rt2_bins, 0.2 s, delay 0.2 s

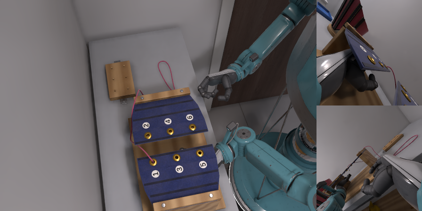R 350 -157 814, 45 89 0, 89 -45 0, 12, tips 18 28 107, 17 66 108, 6 44 74. L 536 28 840, 92 -39 1, -39 -92 0, 15, tips 18 -26 107, 17 -68 107, 6 -43 75. Base. Camera 636 326 1674, -11 -51 -85, -97 25 -3

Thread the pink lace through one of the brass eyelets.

0 128 128 128 128 128 128 224 128 128 128 128 128 128 128 128 128 138 127 133 124 118 128 216 128 128 128 128 128 128 128 128 128 128 128 128
